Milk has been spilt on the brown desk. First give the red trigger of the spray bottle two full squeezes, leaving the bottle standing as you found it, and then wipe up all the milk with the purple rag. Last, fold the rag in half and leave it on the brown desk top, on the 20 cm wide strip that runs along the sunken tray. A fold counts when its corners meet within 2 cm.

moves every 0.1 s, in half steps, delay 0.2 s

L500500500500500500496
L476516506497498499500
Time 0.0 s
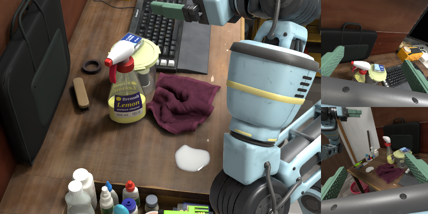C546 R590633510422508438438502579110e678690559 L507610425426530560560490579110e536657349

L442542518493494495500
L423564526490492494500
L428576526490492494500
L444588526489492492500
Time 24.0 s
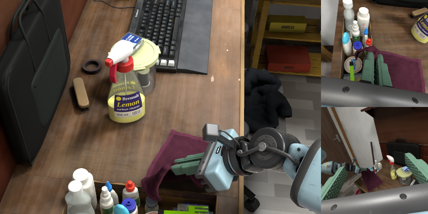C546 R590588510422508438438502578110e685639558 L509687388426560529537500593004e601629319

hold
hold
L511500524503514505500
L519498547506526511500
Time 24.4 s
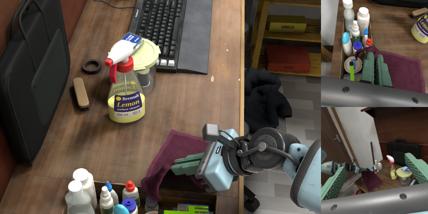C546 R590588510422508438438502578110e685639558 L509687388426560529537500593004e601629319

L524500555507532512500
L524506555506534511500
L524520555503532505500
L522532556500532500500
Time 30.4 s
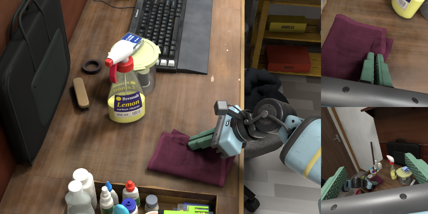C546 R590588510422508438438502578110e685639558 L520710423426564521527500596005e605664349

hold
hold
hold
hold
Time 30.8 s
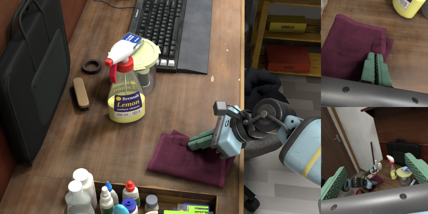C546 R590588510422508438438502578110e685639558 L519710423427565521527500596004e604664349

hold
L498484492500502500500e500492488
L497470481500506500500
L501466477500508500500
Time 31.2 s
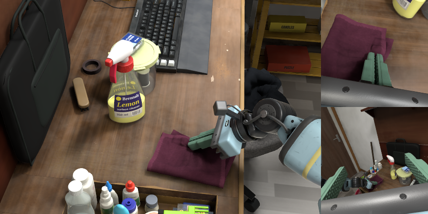C546 R590588510422508438438502578110e685639558 L519710423427565521528500596004e604664349

L506470478501508502500
L514472479501510502500
L521476480500512500500
L514486488
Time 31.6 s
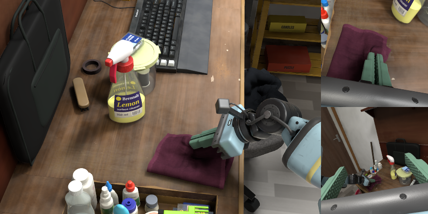C546 R590588510422508438438502578110e685639558 L520703418428564525533500594004e603658341

hold
hold
hold
L502500499500502500500
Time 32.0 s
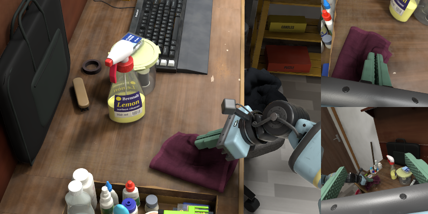C546 R590588510422508438438502578110e685639558 L523700415429564528537500593003e603653336

hold
L500500500
hold
hold
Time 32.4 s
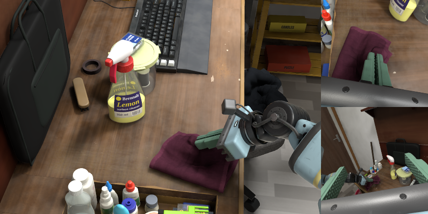C546 R590588510422508438438502578110e685639558 L523700415429564529538500593003e603652335

hold
L484510513500488500500
L470520528500476500500
L468526533500472500500e508568585
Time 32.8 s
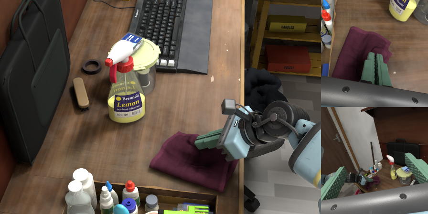C546 R590588510422508438438502578110e685639558 L522700416429564528537500593003e603652335

L473526531500474500500e509560584
L476528527500474500500e506550581
L479528525500476500527
L490516519500484500500
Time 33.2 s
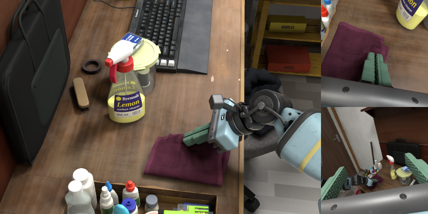C546 R590589510422508438438502578110e685639558 L516706423425564514518500598003e604665351

L500504512
L503498505
L504492503
L505466502500504500500
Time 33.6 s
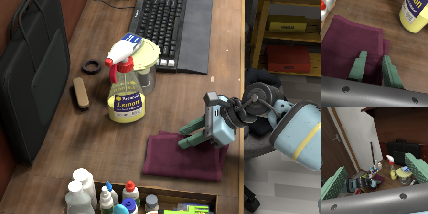C546 R590588510422508438438502578110e685639558 L514709426424564506508500600030e604671362

L512438493500506500540
L530428476500508500500
L548432462498512501500e526464435
L556434453500514500500e537452425
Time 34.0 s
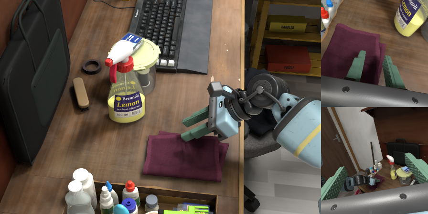C546 R590588510422508438438502578110e685639558 L516699425424564509511500599042e604670359

L556440453500512500500
L536462471500508500500
hold
hold
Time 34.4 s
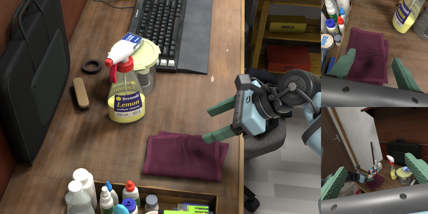C546 R590588510422508438438502578110e685639558 L528686416425564515520500598070e610660344

hold
hold
hold
L484520516500496500464
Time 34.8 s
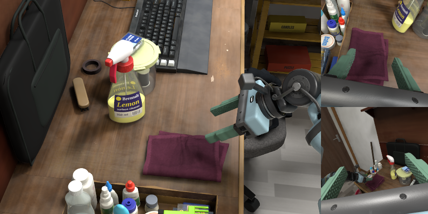C546 R590588510422508438438502578110e685639558 L528686415425564516521500598070e611658342

L467538532500490500500
L459546538500488500500
L461544537500488500500
L465544533500490500500
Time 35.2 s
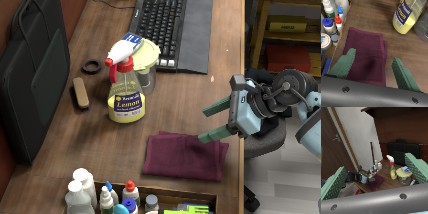C546 R590588510422508438438502578110e685639558 L524691420424564513516500599070e609662347

L470544528500492500500e488526552
L478544519e497516536
L489542508500498500500
L494540501
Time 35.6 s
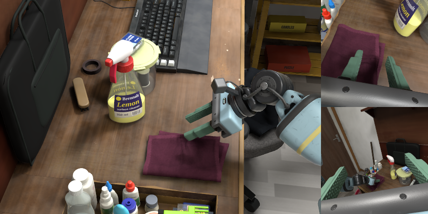C546 R590588510422508438438502578110e685639558 L516700427424564507510500600038e605670359

L494538501
L496524500
hold
hold
